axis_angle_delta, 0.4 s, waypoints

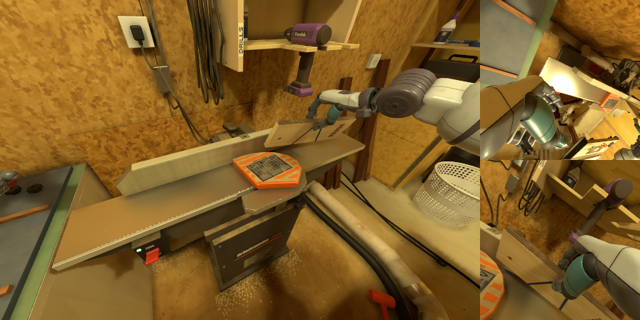R 808 -280 981, 37 17 -91, 82 40 40, 12, tips 24 40 153, 29 73 155, 6 71 154. L 468 453 1073, -4 -100 -5, -4 -5 100, 61, tips 22 -13 153, 30 -95 155, 6 -95 154. Base. Head 0 40. Camera 258 0 1259, 77 0 -64, 0 -100 0

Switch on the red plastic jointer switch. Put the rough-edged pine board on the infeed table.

right position: 2.2 -4.0 -0.6; rotation: -0.39 -0.84 -0.38 0.4; gripper: 0.0; thumb: 0.1 3.3 -1.3; index: 0.0 -2.6 -1.1; middle: 0.0 -0.8 -0.4
left position: 0.0 0.1 -0.1; rotation: -0.61 0.49 0.62 4.1; gripper: 4.7; thumb: 0.0 -0.6 0.0; index: -0.1 0.2 0.0; middle: 0.0 0.2 0.0
base: 0.0 0.0 0.0
head: -0.1 0.0
